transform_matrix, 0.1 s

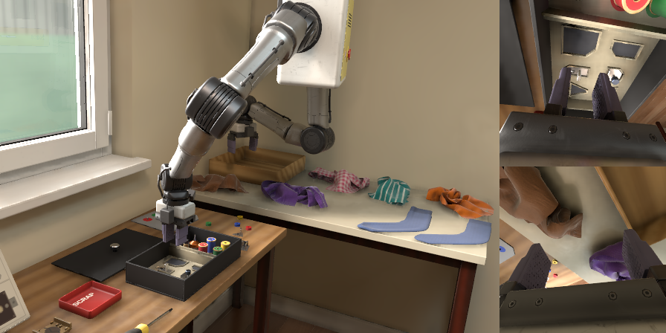R 290 -312 197, 0 1 -100, -62 -78 -1, 94. L 294 369 91, 0 0 -100, -97 24 0, 31. Base. Camera -171 1535 638, 22 -94 -26, -97 -24 6
right matrix: 0.783 -0.622 0.004 0.290 -0.622 -0.783 0.005 -0.312 0.000 -0.007 -1.000 0.197; gripper: 0.094
left matrix: -0.241 -0.970 0.000 0.294 -0.970 0.241 0.003 0.369 -0.003 0.001 -1.000 0.091; gripper: 0.031
base: 0.000 0.000 0.000

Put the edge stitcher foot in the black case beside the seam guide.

right matrix: 0.783 -0.622 0.005 0.291 -0.622 -0.783 0.004 -0.312 0.001 -0.006 -1.000 0.197
left matrix: -0.357 -0.934 0.001 0.282 -0.934 0.357 0.003 0.320 -0.004 0.000 -1.000 0.095; gripper: 0.034
